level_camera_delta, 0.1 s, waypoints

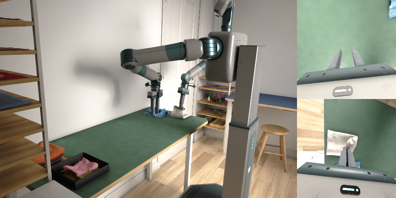R 288 533 1906, -15 96 -21, -57 -26 -78, 3. L 56 493 1600, 0 100 0, 60 0 80, 40. Base. Camera 1396, 1 24 97, 100 -2 0

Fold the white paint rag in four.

R530530530494500506502 B500499500
